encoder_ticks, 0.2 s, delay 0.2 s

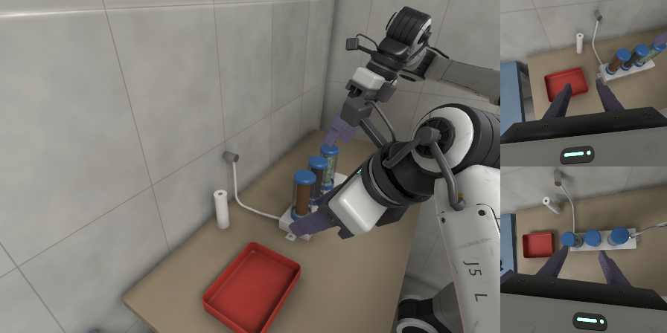R joints 96 30 -68 111 -96 100 100, 460 -70 253, 35 13 -93, -31 -92 -25, 76. L joints 54 59 -25 133 78 -92 -136, 446 205 235, 54 -32 -78, -32 -93 16, 60. Torso joints 299. Base. Camera 372 557 549, 40 -75 -53, -89 -46 -2
3137,2388,1276,3310,961,3191,3183,76,2662,2722,1758,3567,2933,997,502,60,299,0,0,2048

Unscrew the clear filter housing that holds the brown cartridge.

3193,2276,1173,3118,1017,3188,3288,76,2787,2603,1590,3565,2894,897,499,60,299,0,0,2048
